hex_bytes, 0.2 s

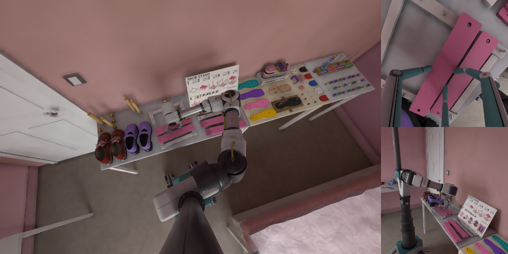R -136 1103 427, 0 100 0, 40 1 -92, 58, tips 0 -44 200, 26 17 199, -26 18 199. Base. Camera 1148, 0 93 36, 100 0 0

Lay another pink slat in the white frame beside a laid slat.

803801817800800800C0D800800800800800800800800800800800800
